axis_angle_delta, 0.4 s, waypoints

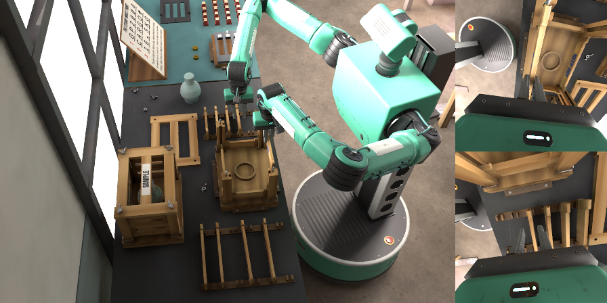R 489 -266 91, 3 13 -99, 96 -26 -1, 28. L 478 -15 211, 0 0 -100, 96 -27 0, 8. Base. Camera 980 956 1472, -21 -60 -77, -93 36 -2

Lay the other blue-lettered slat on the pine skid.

right position: 0.1 -0.1 -0.1
left position: 0.1 -0.1 -8.5; rotation: -0.27 0.96 -0.01 0.1; gripper: 0.0
base: 0.0 0.0 0.0
